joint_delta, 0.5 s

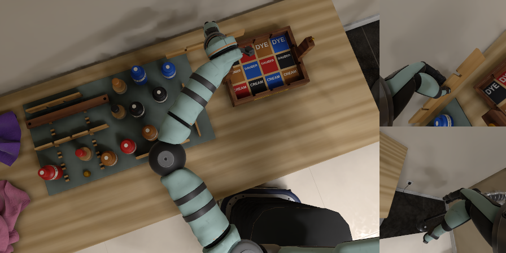R joints 126 121 -97 131 -124 89 -152, 419 -405 1052, 0 0 -100, 96 -30 0, 81, tips 13 -10 103, 18 89 104, 3 90 105. L joints 91 61 -66 74 87 -86 80, 695 296 979, 1 1 -100, -95 -31 -1, 2, tips 12 -32 104, 17 -46 105, 4 -46 105. Torso joints 181. Base. Camera 315 356 1978, 12 0 -99, 1 -100 0

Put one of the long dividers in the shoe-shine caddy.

R501501501500501501499500 L560353454472484439643498t500490497i500506497m499504498 B500500500
